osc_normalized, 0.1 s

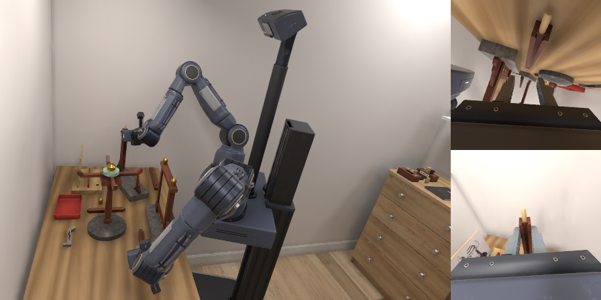R 547 -202 243, 62 -71 -34, -75 -66 0, 19. L 304 308 72, 21 -85 -48, 91 35 -23, 41. Base. Camera 169 1124 817, -6 -92 -39, -98 -2 20

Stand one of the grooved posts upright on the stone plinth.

[0.006, -0.005, -0.008, 0.000, 0.000, 0.000, 1.00, 0.000, 0.000, 0.000, 0.000, 0.000, 0.000, 0.26, 0.000, 0.000, 0.000]
